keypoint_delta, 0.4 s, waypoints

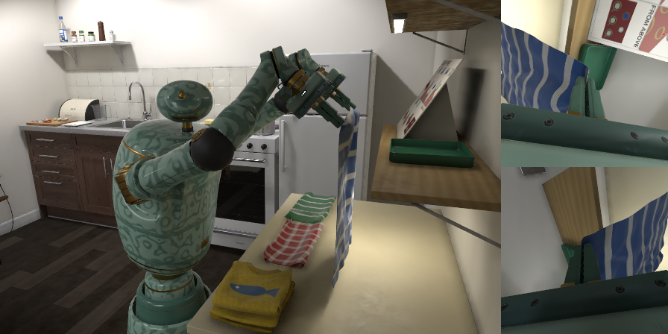R 210 138 878, 71 65 -26, -61 76 22, 2. L 310 134 1136, 72 64 -26, 60 -77 -22, 2. Base. Camera 1392, -1 27 96, 100 2 0

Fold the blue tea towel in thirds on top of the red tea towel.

R501499502496505500501498498 L502499503495505499500498497 B493596502
